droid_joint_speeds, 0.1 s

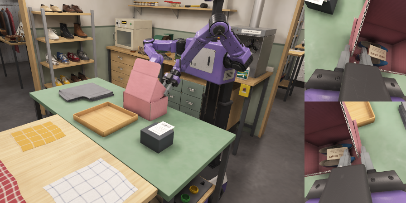R joints 83 71 84 139 -126 -73 96, 491 -183 144, 73 15 -67, 15 -99 -5, 28. L joints 136 -3 50 123 -88 -75 164, 453 16 143, 73 14 -67, 24 -97 5, 28. Torso joints 778. Base. Camera 1216 920 607, -55 -73 -41, -81 59 5

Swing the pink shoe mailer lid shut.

[0.38, 0.07, 0.17, 0.06, 1.04, -0.36, -0.31, 0.70, 0.18, 0.42, 0.25, 0.08, 0.41, 0.15, -0.71, 0.70, 0.001, 0.000, 0.000, 0.00]
